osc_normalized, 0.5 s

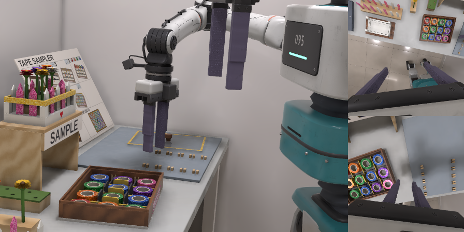R 407 -235 94, 1 1 -100, -64 -77 -1, 42. L 345 187 337, 0 0 -100, 0 -100 0, 128. Camera 557 1064 458, -15 -97 -21, -99 14 6

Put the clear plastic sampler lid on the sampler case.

[-0.166, -0.692, 0.027, -0.001, 0.014, -0.582, 0.39, 0.000, 0.000, 0.000, 0.000, 0.000, 0.000, -1.00]
